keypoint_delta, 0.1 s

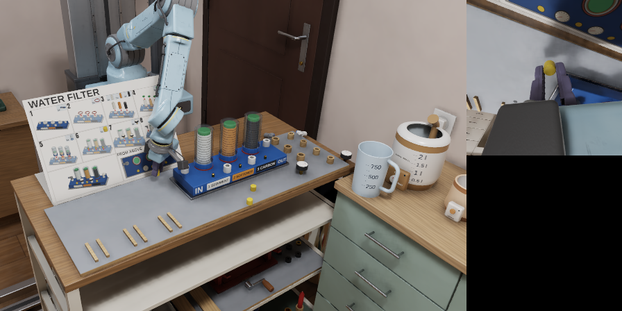R -193 731 1124, -19 98 9, 41 0 91, 17. Base. Camera 1584, 3 51 86, 100 -5 0

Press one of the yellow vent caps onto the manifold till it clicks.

R513451499507500517493500486
